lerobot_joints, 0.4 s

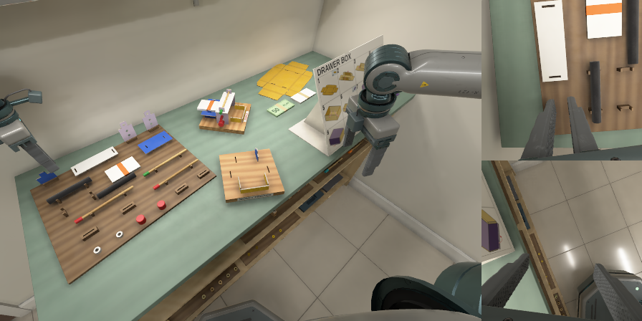R joints 110 72 -112 128 -93 94 -30, 444 -434 125, -2 -21 -98, -100 9 0, 100. L joints 102 52 -113 85 -81 77 -26, 657 422 86, 0 0 -100, -83 -56 0, 19. Torso joints 655. Base. Camera 130 -19 576, 63 -16 -76, -24 -97 0
{"right_j1.pos": 110.3, "right_j2.pos": 71.8, "right_j3.pos": -112.5, "right_j4.pos": 128.5, "right_j5.pos": -93.2, "right_j6.pos": 94.0, "right_j7.pos": -29.6, "right_grip.pos": 78, "left_j1.pos": 101.9, "left_j2.pos": 52.4, "left_j3.pos": -113.0, "left_j4.pos": 84.8, "left_j5.pos": -81.2, "left_j6.pos": 77.1, "left_j7.pos": -26.0, "left_grip.pos": 15, "t1.pos": 654.6, "forward.pos": 0.0, "left.pos": 0.0, "turn_left.pos": 0.0}

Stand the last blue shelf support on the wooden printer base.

{"right_j1.pos": 110.3, "right_j2.pos": 71.8, "right_j3.pos": -112.5, "right_j4.pos": 128.5, "right_j5.pos": -93.2, "right_j6.pos": 94.1, "right_j7.pos": -29.6, "right_grip.pos": 78, "left_j1.pos": 101.1, "left_j2.pos": 53.9, "left_j3.pos": -114.6, "left_j4.pos": 79.8, "left_j5.pos": -80.7, "left_j6.pos": 75.9, "left_j7.pos": -36.4, "left_grip.pos": 15, "t1.pos": 654.4, "forward.pos": 0.0, "left.pos": 0.0, "turn_left.pos": 0.0}
